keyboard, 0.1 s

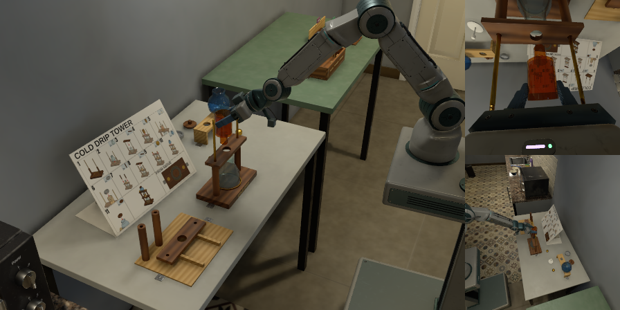R -41 886 1504, -75 61 25, -31 0 -95, 57. Base. Camera 1167, -1 56 83, 100 1 0

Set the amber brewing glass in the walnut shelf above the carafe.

> d2 f3 x5
